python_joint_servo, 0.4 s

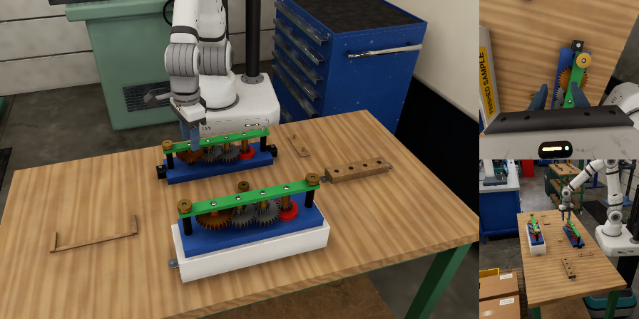R joints 13 7 127 -1 45 53, 429 -88 134, 0 -1 -100, -91 -41 1, 46. Torso joints 479. Base. Camera 1248 -50 724, -77 9 -63, 12 99 -1
arm.servo_j([0.227, 0.130, 2.221, -0.016, 0.790, 0.931])
arm.gripper.move(0.046)
torso.move(0.479)
base.move(0.000, 0.000, 0.000)

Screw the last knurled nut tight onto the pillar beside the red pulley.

arm.servo_j([0.079, 0.212, 2.207, -0.008, 0.720, 0.241])
